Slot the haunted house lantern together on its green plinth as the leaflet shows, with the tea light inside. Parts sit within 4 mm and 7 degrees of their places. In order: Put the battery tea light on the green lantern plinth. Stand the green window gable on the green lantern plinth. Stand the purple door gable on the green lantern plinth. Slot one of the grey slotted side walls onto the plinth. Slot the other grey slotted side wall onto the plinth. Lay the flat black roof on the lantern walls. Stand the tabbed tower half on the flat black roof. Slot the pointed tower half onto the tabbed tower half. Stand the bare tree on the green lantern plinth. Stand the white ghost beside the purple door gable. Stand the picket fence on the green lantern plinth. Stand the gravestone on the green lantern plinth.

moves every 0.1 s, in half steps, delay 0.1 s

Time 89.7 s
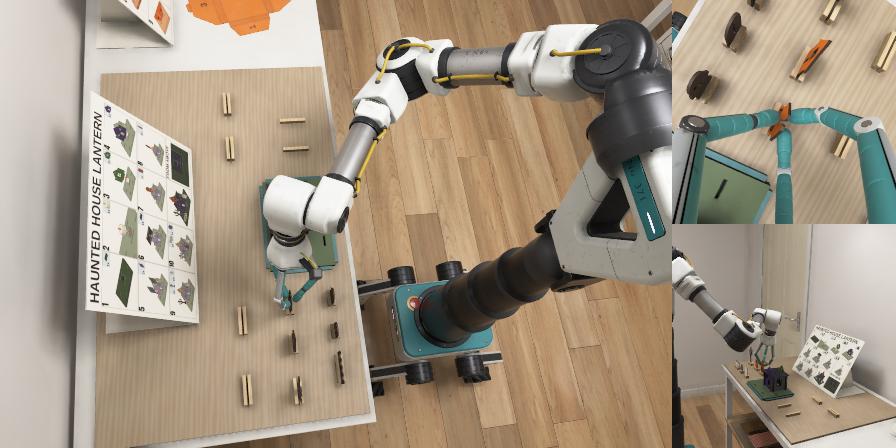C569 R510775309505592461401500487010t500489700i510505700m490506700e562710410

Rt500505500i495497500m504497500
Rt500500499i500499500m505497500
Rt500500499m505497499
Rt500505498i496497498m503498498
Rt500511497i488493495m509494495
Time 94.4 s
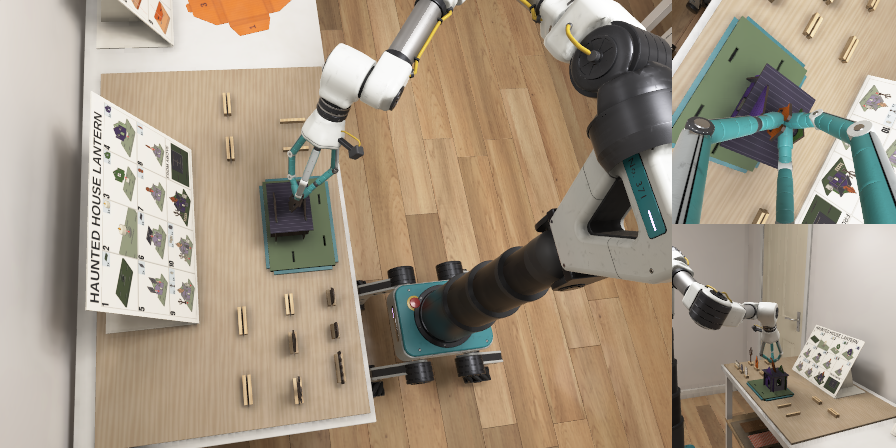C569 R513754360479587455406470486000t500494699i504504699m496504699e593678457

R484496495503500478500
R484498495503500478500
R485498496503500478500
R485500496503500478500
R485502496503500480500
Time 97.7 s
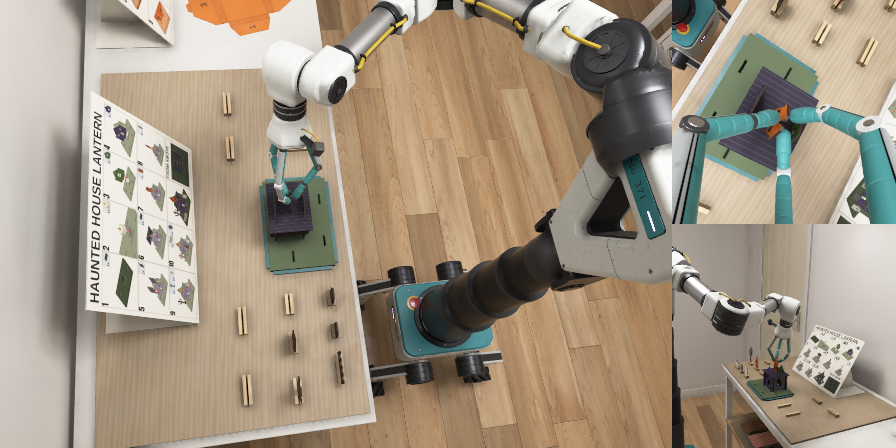C569 R507752359505591459401498485013t500489699i512506699m488506699e577685446

R502468499
hold
hold
hold
hold
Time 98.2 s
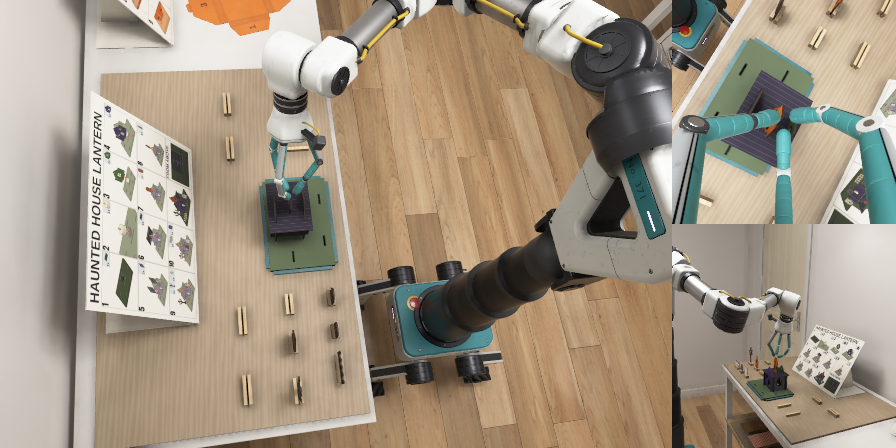C569 R508747360505591459401498485013t500489699i512506699m488506699e577684446

hold
R505490476t500493500i504503500m496503500
R506486451497500500500t500487500i509505500m491506500
R507496415492500499500t500483500i513508500m487508500
R507512391489502498500i510506500
R509532374486502498500
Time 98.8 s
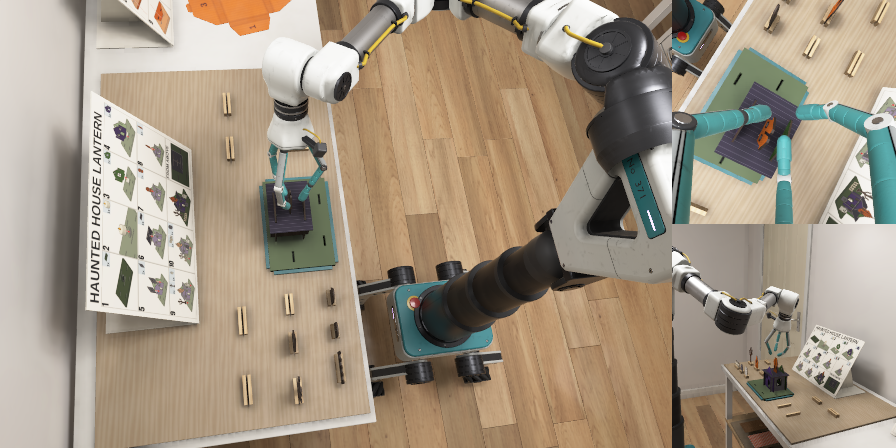C569 R508746353505590457401498485035t500476700i520512699m480512699e574686443

R510542366485502496500
R511548363483502497500
R511552363480502497500
R510554366480502497500
R511554370482502499500
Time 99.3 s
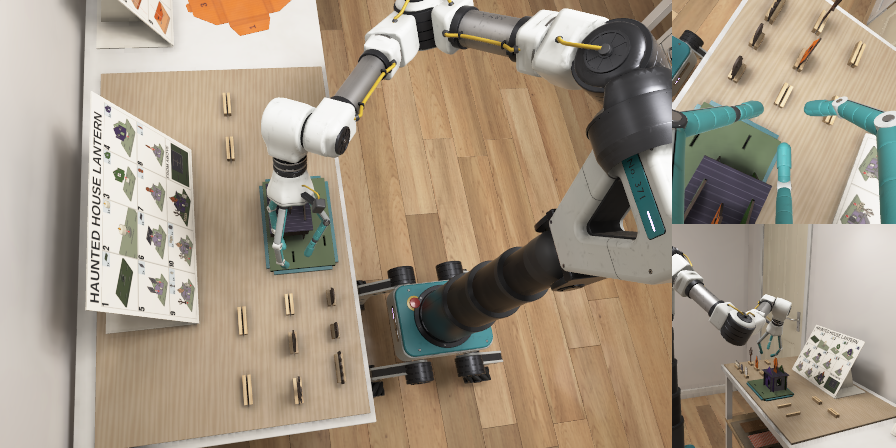C569 R510754325507585447401499486047t500470699i526515699m474515699e568699429

R510550378484502499500
R509548391487502499500
R508542410490502500500
R507538425493500500500
R506534448496500501500
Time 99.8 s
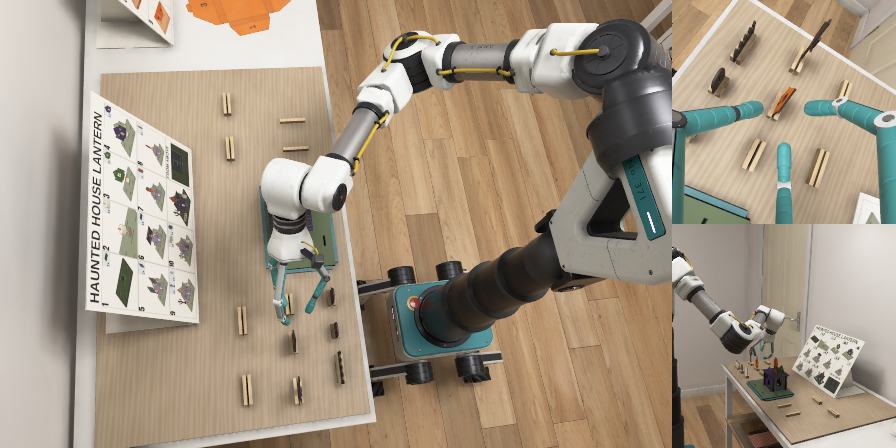C569 R511765299508578438401500487047t500470699i526515699m474515699e566711413

R505530466
R504520485
R502508493
hold
hold
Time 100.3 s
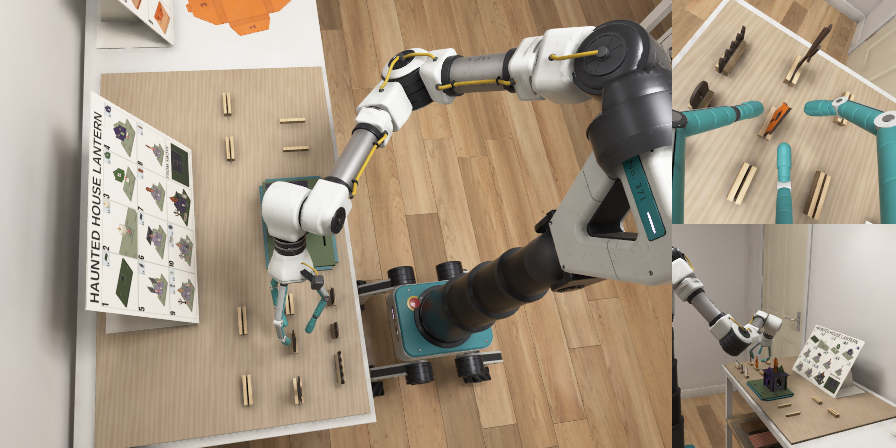C569 R512771292508577436401500487047t500470699i526515699m474515699e566715408

hold
hold
R503498500
hold
hold
R502498499
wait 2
R502518499499500498500t500505500i496497500m504498500
R502534499
R502544499t500505500i496498500m504498500
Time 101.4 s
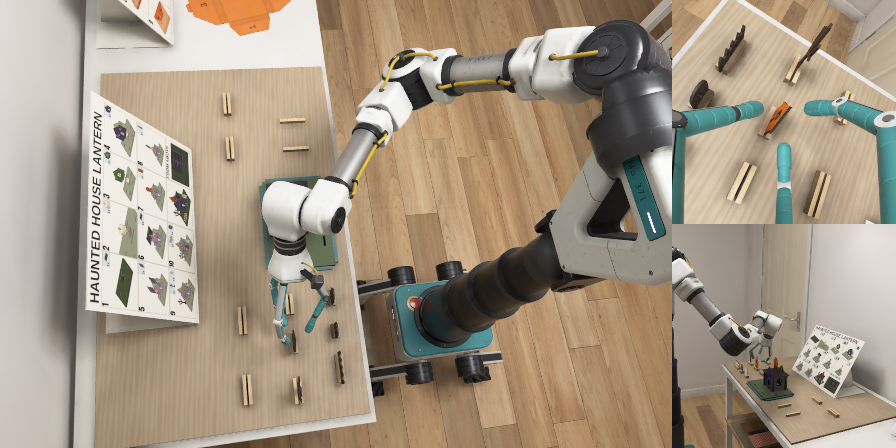C569 R512771292508577436401500487045t500471699i525514699m475515699e566715408

R503536498t500505500i496498500m503498500
R503522498t500505500i496498500m503498500
Rt500505500i496498500m503498500
Rt500505500i496498500m503498500
Rt500505500i496498500m503498500
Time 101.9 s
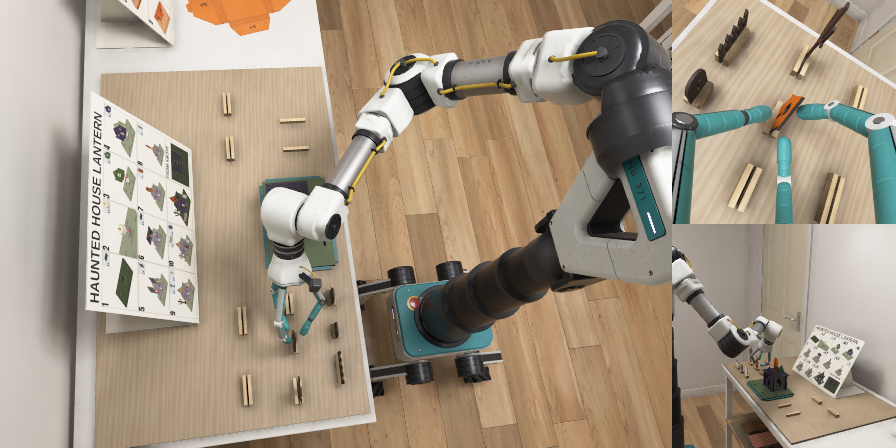C569 R512778292509576436401500487029t500480699i518510699m481511699e568717406

R502498499t500505500i496498500m503498500
Rt500505500i496498500m503498500
Rt500505500i496497500m503498500
Rt500505500i496497500m503498500
Rt500505500i496497500m503498500
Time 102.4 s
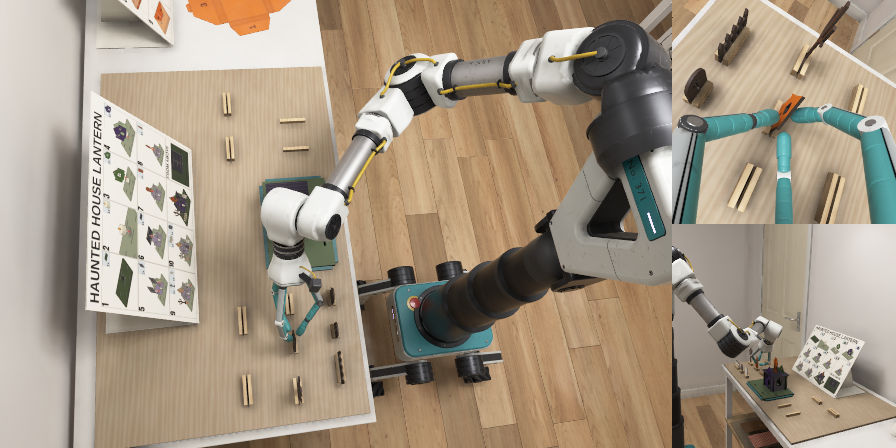C569 R512779292509576436401500487015t500489699i512507699m486508699e568717406

Rt500505500i496498500m503498500
Rt500500499i499500500m503498501
Rt500499500i501500500m503498501
Rm504498500
Rm506497499
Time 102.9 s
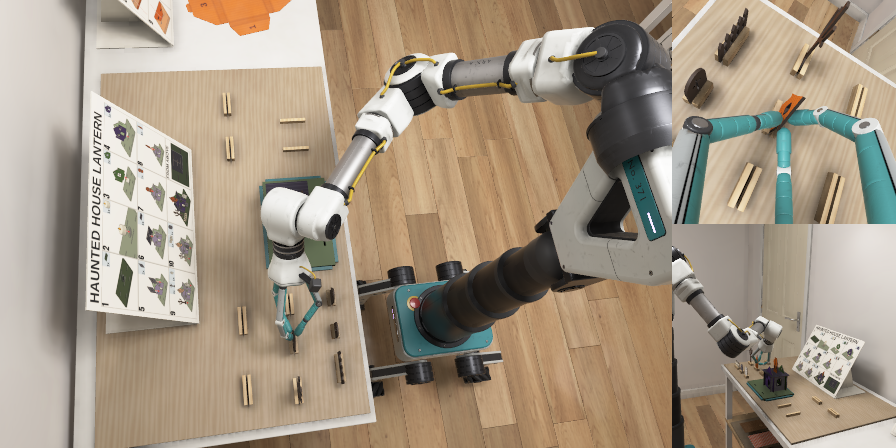C569 R512778292509576436401500487008t500491699i509506700m490506700e568717406

hold
Rt500504499i497498499m502498499
Rt500509497i490494496m506495497
Rt500514494i484491493m512491494
Rt500515494i486491494m514489493
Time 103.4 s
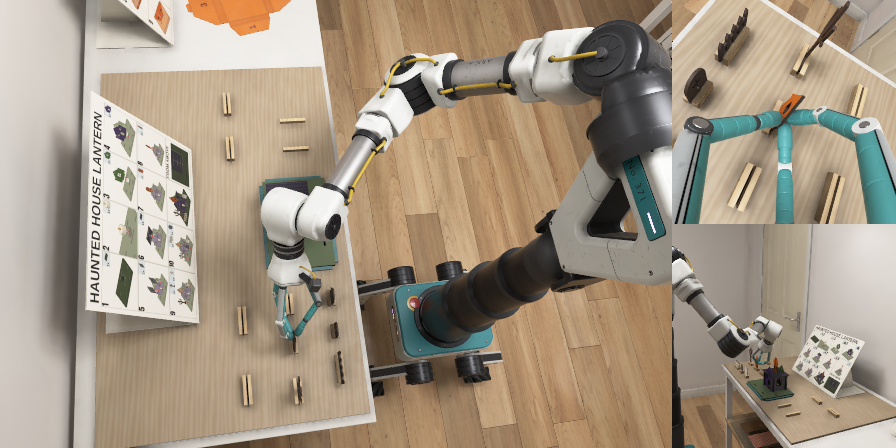C569 R512778292509576436401500487003t500492700i507505699m495504699e568717406

Ri488490494m515488492
Ri489490495
R502494499t500513495m514488493
R502474499m513488493e493488510
R501450502501498502500e485478516
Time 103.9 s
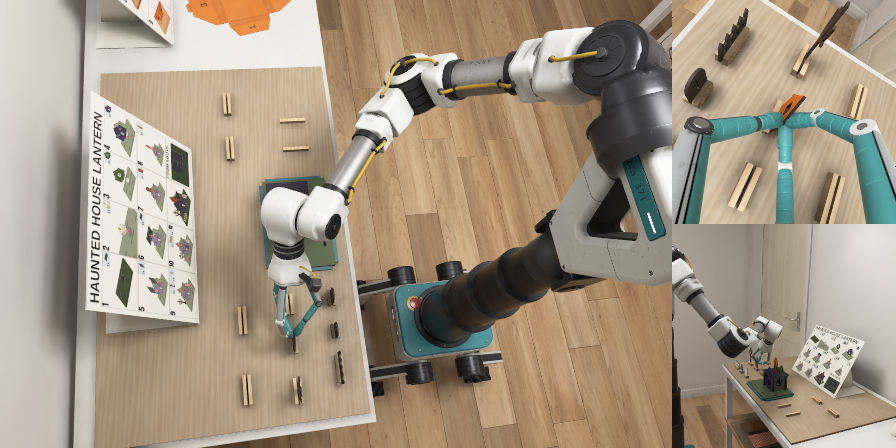C569 R512778292509576436401500487000t500493699i505504698m496504699e568717406

R497424522506484505500
R493410548514466509500i490489495m513487493
R486410575519446513500
R485420588521434512500
R483432592520428510500
